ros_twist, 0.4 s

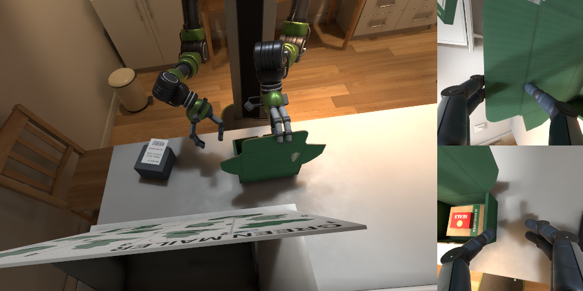R 630 -114 141, 47 28 -84, 31 -94 -14, 50, tips 0 -34 145, 12 33 146, -12 33 146. L 700 116 252, 89 21 -40, -39 -9 -92, 50, tips 0 34 146, 12 -33 146, -12 -33 146. Base. Camera 1078 47 806, -53 -16 -83, -11 99 -12

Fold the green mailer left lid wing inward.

right_twist: {linear: {x: -0.001, y: 0.000, z: 0.001}, angular: {x: 0.00, y: 0.00, z: 0.00}}
right_gripper: {position: 0.050}
right_thumb: {thumb_x: 0.000, thumb_y: 0.000, thumb_z: 0.000}
right_index: {index_x: 0.000, index_y: 0.000, index_z: 0.000}
right_middle: {middle_x: 0.000, middle_y: 0.000, middle_z: 0.000}
left_twist: {linear: {x: -0.038, y: -0.008, z: -0.023}, angular: {x: 0.15, y: -0.66, z: 0.01}}
left_gripper: {position: 0.050}
left_thumb: {thumb_x: 0.000, thumb_y: 0.000, thumb_z: 0.000}
left_index: {index_x: 0.000, index_y: 0.000, index_z: 0.000}
left_middle: {middle_x: 0.000, middle_y: 0.000, middle_z: 0.000}
cmd_vel: {linear: {x: 0.000, y: 0.000}, angular: {z: 0.000}}
